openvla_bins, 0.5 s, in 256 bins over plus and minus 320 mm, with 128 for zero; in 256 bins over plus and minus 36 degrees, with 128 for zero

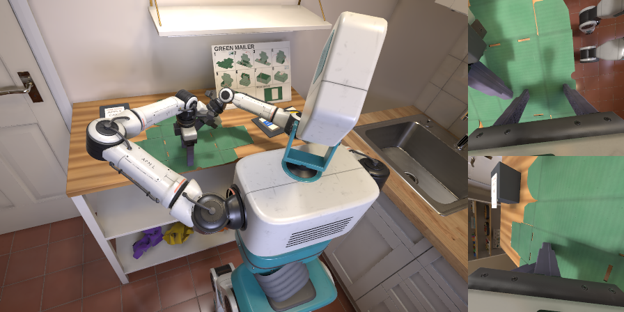R -214 -81 1109, -73 62 28, 59 37 72, 0. L -188 -9 1042, -11 67 74, 33 72 -60, 90. Base. Camera 767, 9 -70 -71

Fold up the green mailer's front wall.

128 129 128 128 128 128 0 134 139 116 143 125 133 179 128 128 128
